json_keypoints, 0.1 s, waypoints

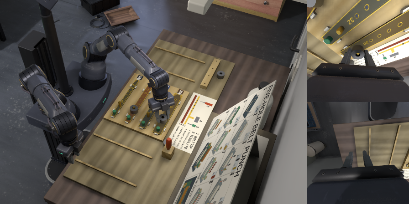R 385 -481 195, 0 0 -100, 0 100 0, 30. L 587 -66 74, 17 -14 -98, 64 77 0, 39. Base. Camera 1013 -1100 1524, -27 58 -77, 91 42 1
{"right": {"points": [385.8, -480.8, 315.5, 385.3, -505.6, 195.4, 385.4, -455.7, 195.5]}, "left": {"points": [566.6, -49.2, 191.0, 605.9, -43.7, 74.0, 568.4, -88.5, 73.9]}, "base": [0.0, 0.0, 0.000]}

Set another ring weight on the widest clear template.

{"right": {"points": [384.1, -481.2, 315.4, 385.4, -505.8, 195.4, 385.1, -455.8, 195.5]}, "left": {"points": [566.4, -48.8, 183.7, 604.4, -44.8, 66.8, 570.2, -86.4, 66.7]}, "base": [0.6, 0.5, 0.000]}
